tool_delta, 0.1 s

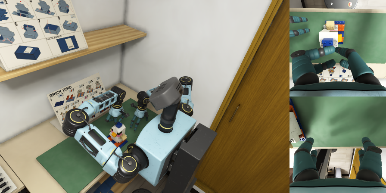R 91 938 952, 0 100 0, 61 0 79, 112, tips 19 -66 131, 19 66 131, -19 66 131, -19 -66 131. L -62 837 832, 0 100 0, -60 0 -80, 0, tips 1 0 132, 19 -13 106, -19 -13 105, -19 12 106. Base. Camera 1027, 8 59 80, 99 -14 0

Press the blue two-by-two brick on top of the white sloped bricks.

R500500500500500500500t500500500i500500500m500500500r500500500 L499560499500500500501t500500500i500500500m500500501r500500500 B500500500
